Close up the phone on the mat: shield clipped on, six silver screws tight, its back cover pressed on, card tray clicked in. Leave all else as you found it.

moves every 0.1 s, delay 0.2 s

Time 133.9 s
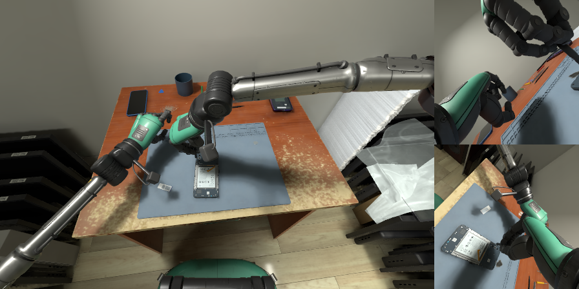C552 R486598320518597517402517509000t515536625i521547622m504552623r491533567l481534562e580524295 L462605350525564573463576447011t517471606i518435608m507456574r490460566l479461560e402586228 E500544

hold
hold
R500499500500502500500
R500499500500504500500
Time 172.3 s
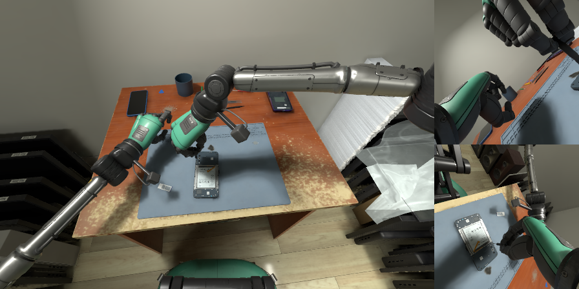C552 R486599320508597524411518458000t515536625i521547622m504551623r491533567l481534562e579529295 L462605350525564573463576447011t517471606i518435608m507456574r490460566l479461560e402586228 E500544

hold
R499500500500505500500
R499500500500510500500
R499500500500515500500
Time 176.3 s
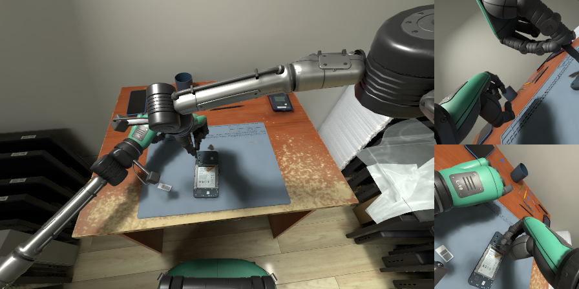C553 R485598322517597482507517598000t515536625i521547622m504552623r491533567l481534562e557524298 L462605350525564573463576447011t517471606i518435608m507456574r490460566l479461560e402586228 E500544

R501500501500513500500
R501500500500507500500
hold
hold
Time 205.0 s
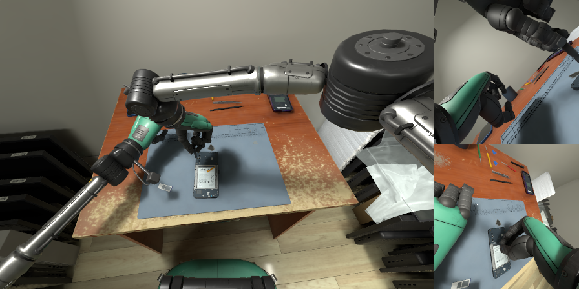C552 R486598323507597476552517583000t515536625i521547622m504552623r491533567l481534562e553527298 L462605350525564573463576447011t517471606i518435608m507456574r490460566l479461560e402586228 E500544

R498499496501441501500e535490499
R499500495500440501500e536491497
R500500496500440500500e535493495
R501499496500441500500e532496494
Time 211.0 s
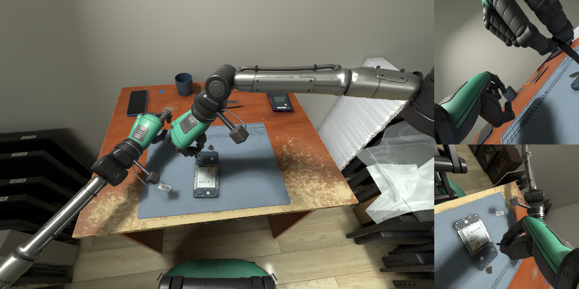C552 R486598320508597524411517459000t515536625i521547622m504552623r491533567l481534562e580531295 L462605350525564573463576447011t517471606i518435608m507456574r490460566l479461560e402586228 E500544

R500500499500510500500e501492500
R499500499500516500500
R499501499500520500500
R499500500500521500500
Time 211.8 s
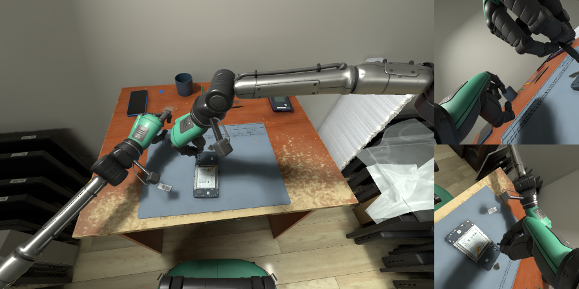C552 R486599320516597519402518495000t515536625i521547622m504552623r491533567l481534562e580526295 L462605350525564573463576447011t517471606i518435608m507456574r490460566l479461560e402586228 E500544

R499500500500521500500
R499500501500518500500
R499500501500514500500
R499500500500508500500
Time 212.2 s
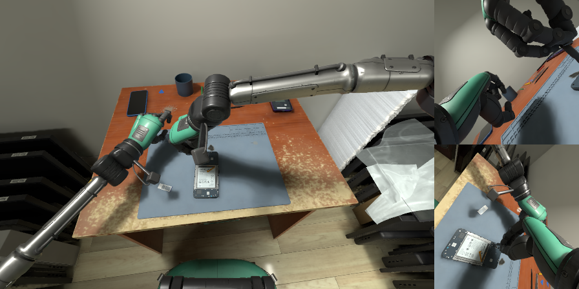C552 R486599320521597514405518524000t515536625i521547622m504552623r491533567l481534562e578524295 L462605350525564573463576447011t517471606i518435608m507456574r490460566l479461560e402586228 E500544

R500500500
hold
hold
R500499500
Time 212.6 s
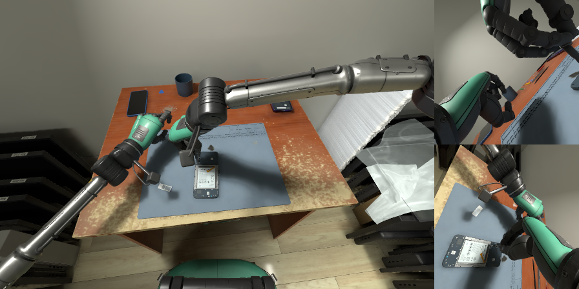C552 R486599320522597512407517534000t515536625i521547622m504552623r491533567l481534562e578524295 L462605350525564573463576447011t517471606i518435608m507456574r490460566l479461560e402586228 E500544

R500498500
R500498500500501500500
R501499501500503500500
R500500501500504500500
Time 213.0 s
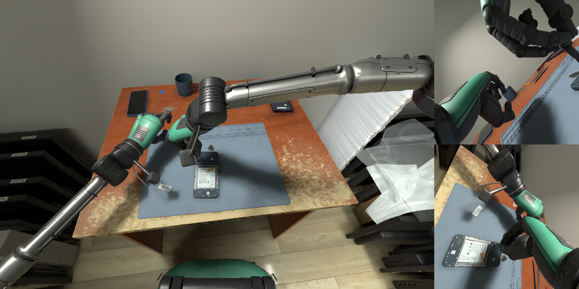C552 R486599320522597512407518534000t515536625i521547622m504552623r491533567l481534562e578524295 L462605350525564573463576447011t517471606i518435608m507456574r490460566l479461560e402586228 E500544

R500500501500504500500
hold
hold
R500500499
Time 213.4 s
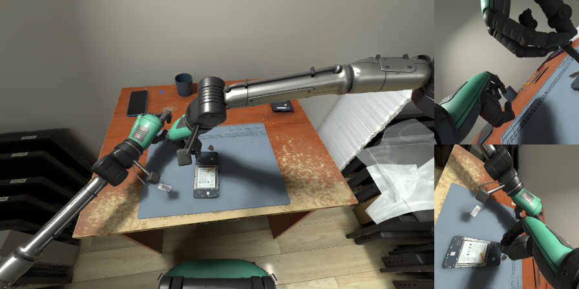C552 R486599321523597510409518538000t515536625i521547622m504552623r491533567l481534562e577524295 L462605350525564573463576447011t517471606i518435608m507456574r490460566l479461560e402586228 E500544

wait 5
R500501500
R500502500500501500500
R500501500500505500500
R500500500500511500500
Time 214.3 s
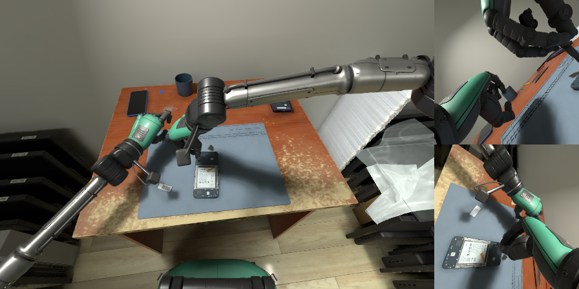C552 R486599321523597510409517539000t515536625i521547622m504552623r491533567l481534562e577524295 L462605350525564573463576447011t517471606i518435608m507456574r490460566l479461560e402586228 E500544

R499500500500516500500
R499500501500519500500e492498502
R499500501500521500500
R500499501500522500500
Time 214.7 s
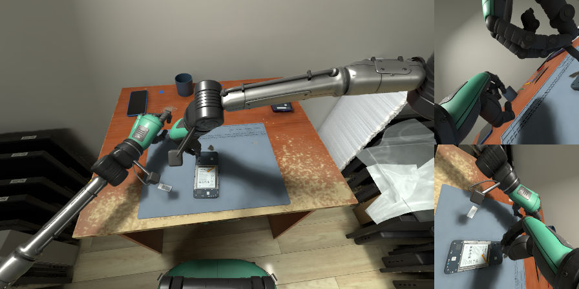C552 R486599321524597506417518553000t515536625i521547622m504552623r491533567l481534562e575524296 L462605350525564573463576447011t517471606i518435608m507456574r490460566l479461560e402586228 E500544

R500500501500522500500
R500500502500522500500
R499499502500521500500
R499499501500521500500e485499503
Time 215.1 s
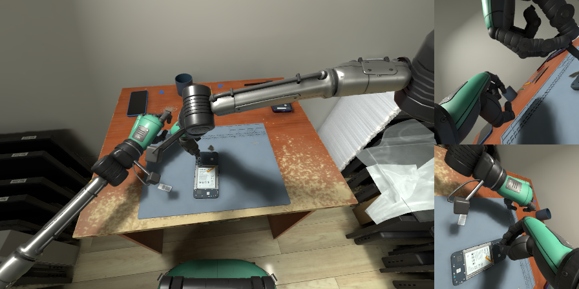C552 R486599321525597498439517578000t515536625i521547622m504552623r491533567l481534562e571525297 L462606350525564573463576447011t517471606i518435608m507456574r490460566l479461560e403586228 E500544

R499500501500518500500
R500500501500514499500
R500499500500508499500
hold
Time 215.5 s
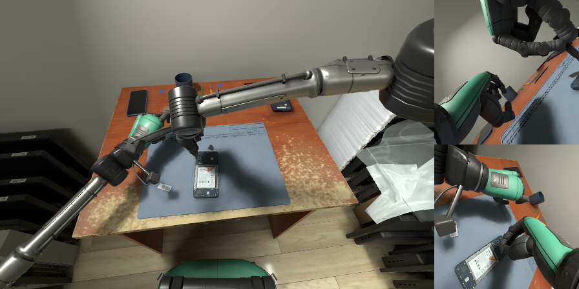C552 R485599321523597492459517590000t515536625i521547622m504552623r491533567l481534562e566525298 L462605350525564573463576446011t517471606i518435608m507456574r490460566l479461560e402586228 E500544

hold
hold
hold
R500499500
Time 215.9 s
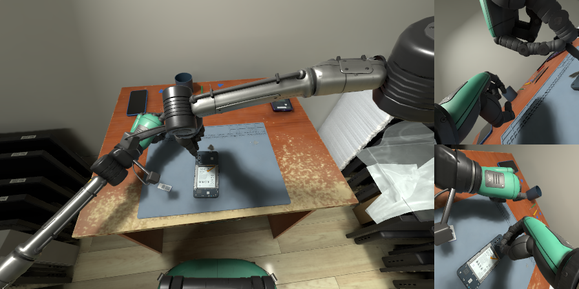C552 R485599321524597491464518591000t515536625i521547622m504552623r491533567l481534562e566525298 L462605350525564573463576447011t517471606i518435608m507456574r490460566l479461560e402586228 E500544

R500497500
R501497500500501500500
R501498500500502500500
R501500500500503500500
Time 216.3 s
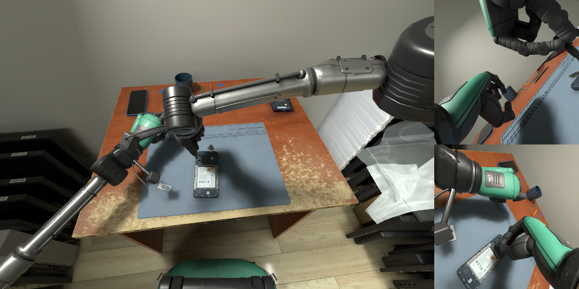C553 R485598321524597491464518592000t515536625i521547622m504552623r491533567l481534562e566525298 L462605350525564573463576447011t517471606i518435608m507456574r490460566l479461560e402586228 E500544

R500501500500504500500
hold
hold
hold
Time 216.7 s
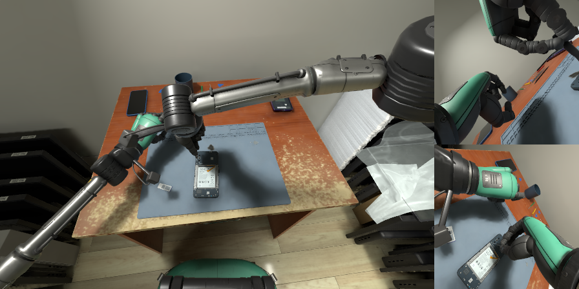C553 R485598321523597490468518593000t515536625i521547622m504552623r491533567l481534562e565525298 L462605350525564573463576447011t517471606i518435608m507456574r490460566l479461560e402586228 E500544

R500500501
hold
hold
hold
hold
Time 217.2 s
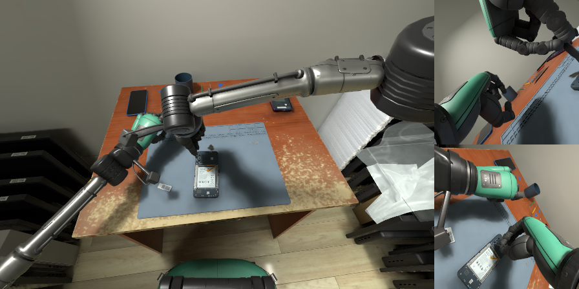C552 R485598322523597490468518593000t515536625i521547622m504552623r491533567l481534562e565525298 L462605350525564573463576447011t517471606i518435608m507456574r490460566l479461560e402586228 E500544

hold
hold
R500499500
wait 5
R499500499
hold
hold
hold
R501500500
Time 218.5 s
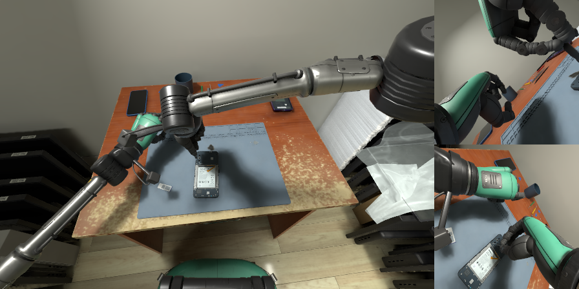C553 R485598321523597490468518593000t515536625i521547622m504552623r491533567l481534562e565525298 L462605350525564573463576447011t517471606i518435608m507456574r490460566l479461560e402586228 E500544

R501501500500501500500
R500501501500506500500
R500501501500511500500
R500501501500516500500
R500500501500519500500
R500500501500521500500e489502500
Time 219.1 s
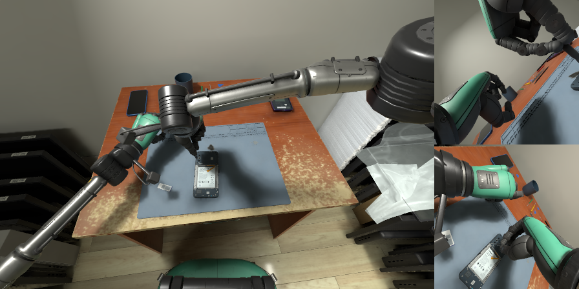C552 R485599322522597488477518596000t515536625i521547622m504552623r491533567l481534562e563526298 L462605350525564573463576447011t517471606i518435608m507456574r490460566l479461560e402586228 E500544

R501500501500521500500
R501500501500521500500
R501501501500522500500
R501500501500522500500
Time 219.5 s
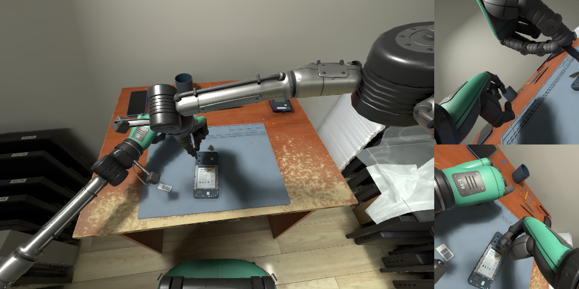C552 R485599322517597482506517598000t515536625i521547622m504552623r491533567l481534562e558528298 L462605350525564573463576447011t517471606i518435608m507456574r490460566l479461560e403586228 E500544

R501500501500521500500e489502500
R501500501500518500500
R501500501500514500500
R500500500500508500500
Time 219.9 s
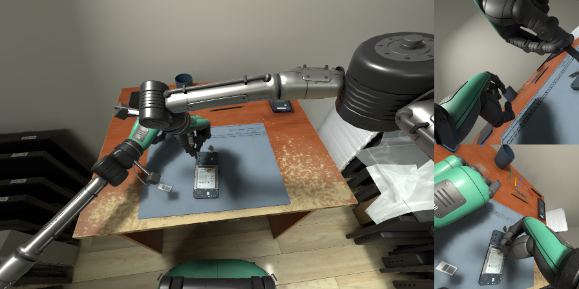C552 R486599323510597477537517591000t515536625i521547622m504551623r491533567l481534562e554529299 L462606350525564573463576447011t517471606i518435608m507456574r490460566l479461560e402586228 E500544

hold
hold
R501499500500501500500
R501498500
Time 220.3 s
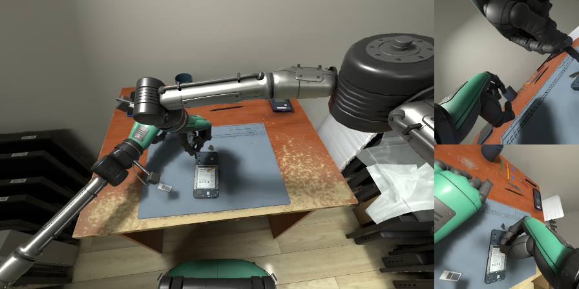C552 R486599323509597477544517588000t515536625i521547622m504551623r491533567l481534562e553530298 L462605350525564573463576447011t517471606i518435608m507456574r490460566l479461560e402586228 E500544

R501497499500497500500
R500497499500491500500
R499498499500480500500
R498499499500469500500
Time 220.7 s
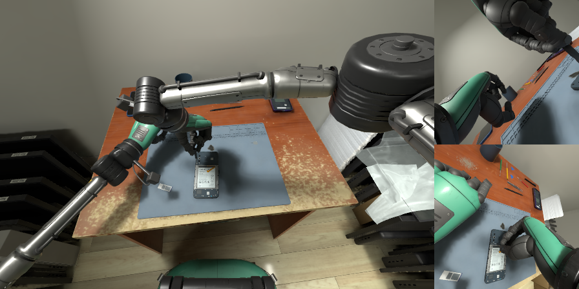C552 R486598323510597477540517590000t515536625i521547622m504552623r491533567l481534562e554529298 L462605350525564573463576447011t517471606i518435608m507456574r490460566l479461560e402586228 E500544

R498499497500456500500e522489500
R498499496500447500500
R499500496501442500500e534490497
R500500496501440501500e536493495
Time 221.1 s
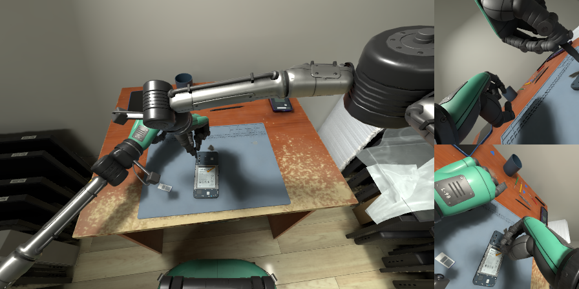C552 R485598322521597485486518597000t515536625i521547622m504552623r491533567l481534562e562526298 L462606350525564573463576447011t517471606i518435608m507456574r490460566l479461560e402586228 E500544

R501499496500440501500e534494494
R502499496500440500500e531497493
R502500496500444500500e523495494
R502499497500448501500e516495495
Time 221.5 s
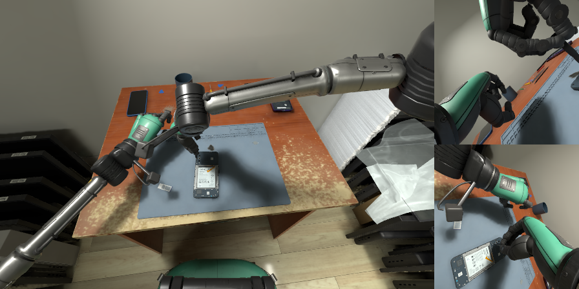C552 R486598321525597503425518563000t515536625i521547622m504552623r491533567l481534562e575524296 L462605350525564573463576447011t517471606i518435608m507456574r490460566l479461560e402586228 E500544

R502500498499450501500
R503499499499451501500
R503500499499451500500
R504500500500448500500
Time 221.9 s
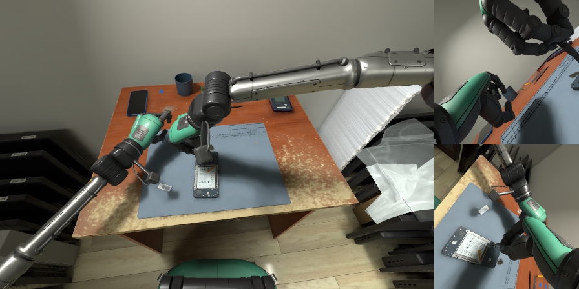C552 R486598320517597519402518497000t515536625i521547622m504552623r491533567l481534562e580524295 L462605350525564573463576447011t517471606i518435608m507456574r490460566l479461560e402586228 E500544

R503500501500444500500
R503500501500442500500
R503500501500442500500
R503500501500449500500e470505506
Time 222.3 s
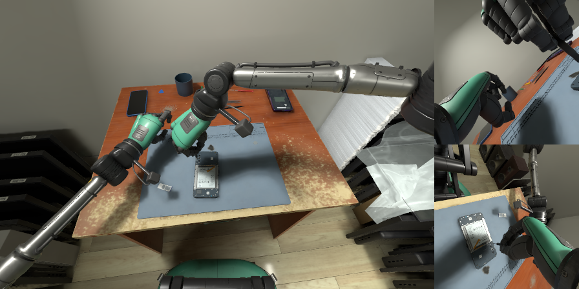C552 R487598321500597525429518432000t515536625i521547622m504552623r491533567l481534562e575533296 L462605350525564573463576447011t517471606i518435608m507456574r490460566l479461560e402586228 E500544

R502500502500460500500
hold
R500501500500496500500
R500501500500506499500
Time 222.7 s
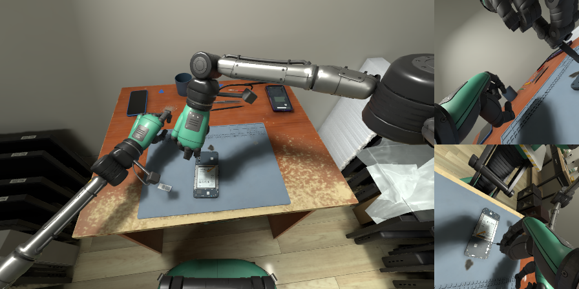C552 R487598321484597520483517403000t515536625i521547622m504552623r491533567l481534562e566535297 L462605350525564573463576447011t517471606i518435608m507456574r490460566l479461560e402586228 E500544

R500501499500509499500
R500501500500510500500
R500501500500508500500
R500500500500505500500
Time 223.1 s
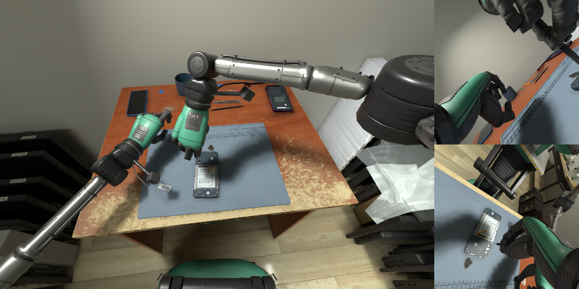C552 R487598321487597521475517405000t515536625i521547622m504552623r491533567l481534562e568535297 L462605350525564573463576447011t517471606i518435608m507456574r490460566l479461560e402586228 E500544

hold
hold
R500500499
hold
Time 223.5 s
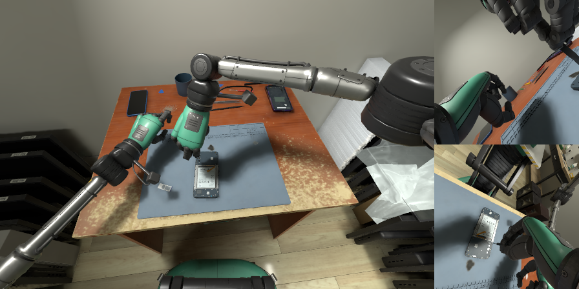C552 R487599321488597522471517406000t515536625i521547622m504552623r491533567l481534562e569536297 L462605350525564573463576447011t517471606i518435608m507456574r490460566l479461560e402586228 E500544

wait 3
R500501500
R500501500501505500500
R500501499500510500500
R499500499500516500500e509496499
R499500499500519500500
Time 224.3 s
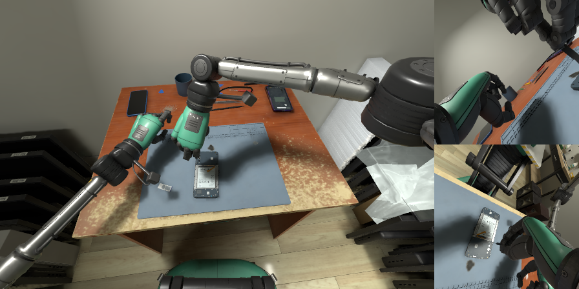C552 R487599321489597523467518407000t515536625i521547622m504552623r491533567l481534562e570536297 L462605350525564573463576447011t517471606i518435608m507456574r490460566l479461560e402586228 E500544

R499499499500521500500
R499500499500522500500
R498500499500522500500
R498499499500521501500e510493498
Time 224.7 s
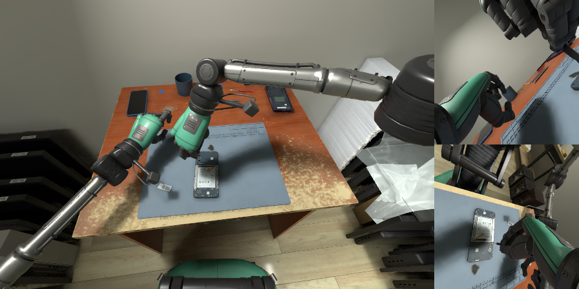C552 R487599321495597524444518419000t515536625i521547622m504552623r491533567l481534562e574534296 L462605350525564573463576447011t517471606i518435608m507456574r490460566l479461560e402586228 E500544

R499499499500521501500
R499499500500521500500
R499500499500518500500
R499500500500514500500
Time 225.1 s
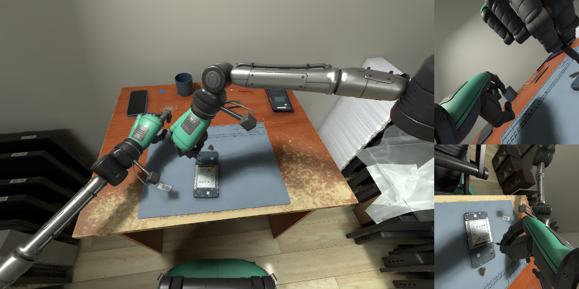C552 R487599320502597525422517440000t515536625i521547622m504552623r491533567l481534562e578532295 L462605350525564573463576447011t517471606i518435608m507456574r490460566l479461560e402586228 E500544

R499500500500508500500
hold
hold
hold
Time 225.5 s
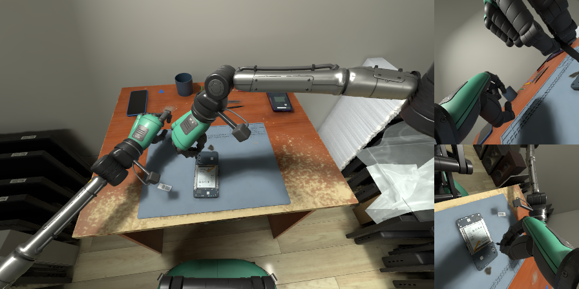C552 R486599320507597524413517454000t515536625i521547622m504552623r491533567l481534562e579531295 L462605350525564573463576447011t517471606i518435608m507456574r490460566l479461560e402586228 E500544

hold
hold
hold
hold
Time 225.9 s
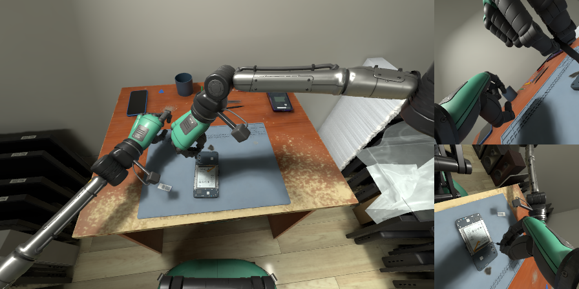C552 R486599320506597524413517453000t515536625i521547622m504552623r491533567l481534562e579531295 L462605350525564573463576447011t517471606i518435608m507456574r490460566l479461560e402586228 E500544

hold
hold
hold
hold
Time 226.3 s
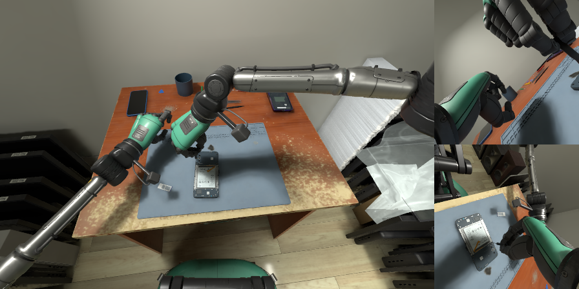C552 R486599320506597524413517453000t515536625i521547622m504552623r491533567l481534562e579531295 L462605350525564573463576447011t517471606i518435608m507456574r490460566l479461560e402586228 E500544

hold
hold
hold
hold
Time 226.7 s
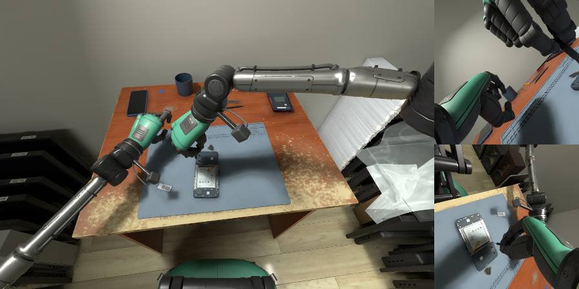C552 R486599320506597524413517453000t515536625i521547622m504552623r491533567l481534562e579531295 L462605350525564573463576447011t517471606i518435608m507456574r490460566l479461560e402586228 E500544

hold
hold
hold
hold
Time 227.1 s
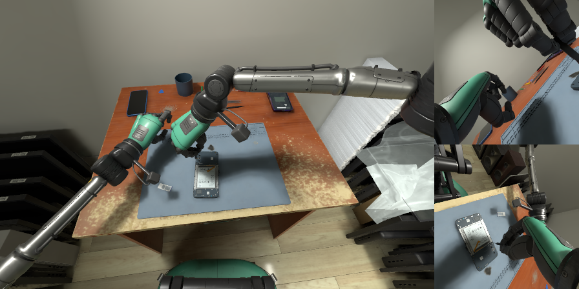C552 R486599320506597524413517453000t515536625i521547622m504552623r491533567l481534562e579531295 L462605350525564573463576447011t517471606i518435608m507456574r490460566l479461560e402586228 E500544

hold
hold
hold
R500498500
R500497500500501500500
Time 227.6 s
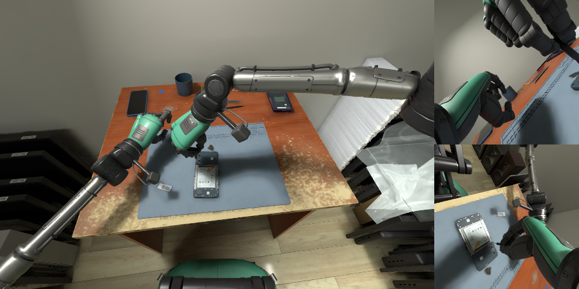C552 R486599320506597524413517453000t515536625i521547622m504552623r491533567l481534562e579531295 L462605350525564573463576447011t517471606i518435608m507456574r490460566l479461560e402586228 E500544

hold
R500499500500502500500
R500500500500503500500
R500500500500504500500
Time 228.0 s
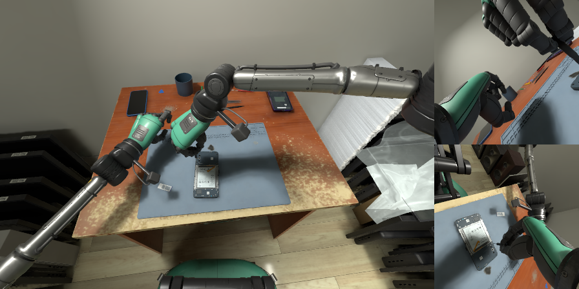C552 R486598320507597524413517454000t515536625i521547622m504552623r491533567l481534562e579530295 L462605350525564573463576447011t517471606i518435608m507456574r490460566l479461560e402586228 E500544

R500500500500503500500
hold
hold
R500500499
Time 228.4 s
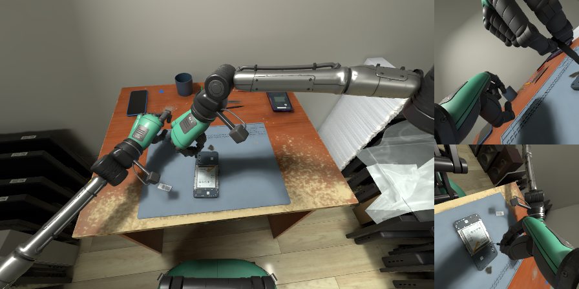C552 R486598320508597524411517458000t515536625i521547622m504552623r491533567l481534562e579530295 L462605350525564573463576447011t517471606i518435608m507456574r490460566l479461560e402586228 E500544

R501500499
hold
hold
hold
hold
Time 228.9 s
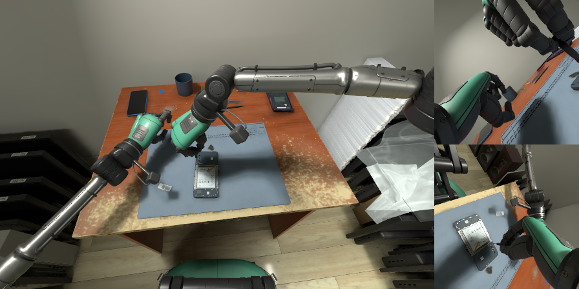C552 R487599320508597524411517458000t515536625i521547622m504552623r491533567l481534562e580530295 L462605350525564573463576447011t517471606i518435608m507456574r490460566l479461560e402586228 E500544

R499500500
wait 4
R500500500500501500500
R500501500500505500500
R500501499500510500500
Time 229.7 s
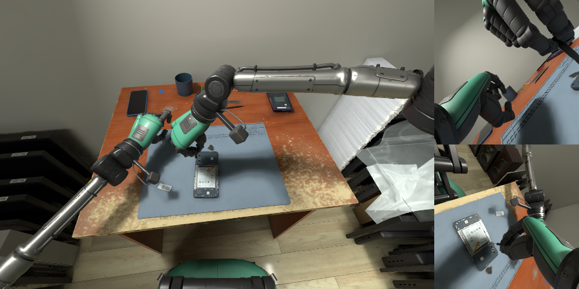C552 R486599320508597524411517459000t515536625i521547622m504552623r491533567l481534562e579530295 L462605350525564573463576447011t517471606i518435608m507456574r490460566l479461560e402586228 E500544

R500501499500516500500e501490500
R500500499500520500500
R499500500500522500500
R498500500500522500500
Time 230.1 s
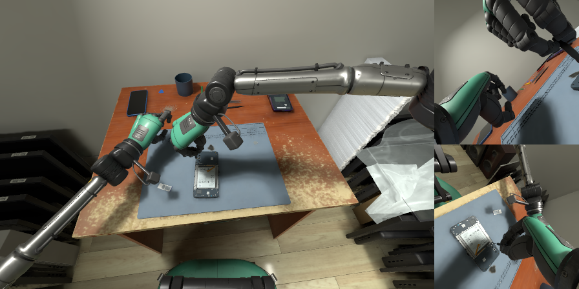C552 R486599320513597522404518477000t515536625i521547622m504551623r491533567l481534562e580527295 L462605350525564573463576447011t517471606i518435608m507456574r490460566l479461560e402586228 E500544

R498500501500521500500
R499500501500521500500
R499500501500522500500
R499500500500521500500
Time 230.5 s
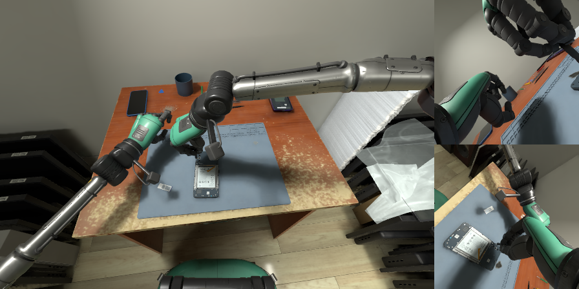C552 R486599320518597517402518506000t515536625i521547622m504552623r491533567l481534562e579524295 L462605350525564573463576447011t517471606i518435608m507456574r490460566l479461560e402586228 E500544

R498500500500518500500
R499500500500514500500
R499500501501509500500
hold
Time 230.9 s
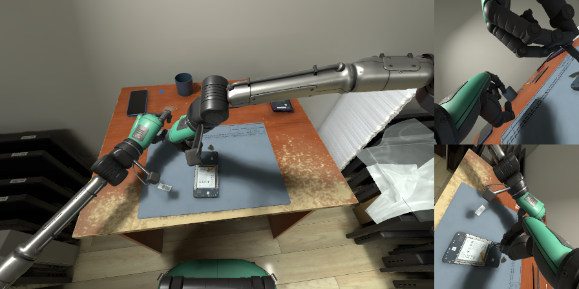C552 R486599320522597512407518533000t515536625i521547622m504552623r491533567l481534562e578523295 L462605350525564573463576447011t517471606i518435608m507456574r490460566l479461560e402586228 E500544

hold
hold
R500499500
R501498500
R501498500500501500500
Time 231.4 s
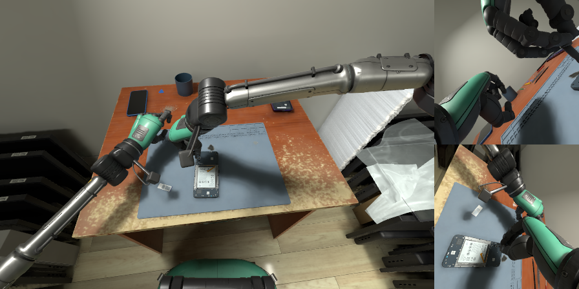C552 R486599320523597512408517534000t515536625i521547622m504552623r491533567l481534562e577523295 L462605350525564573463576447011t517471606i518435608m507456574r490460566l479461560e402586228 E500544

R500498501500502500500
R499499501500503500500
R500500501500504500500e499497500
R500501500e499497500
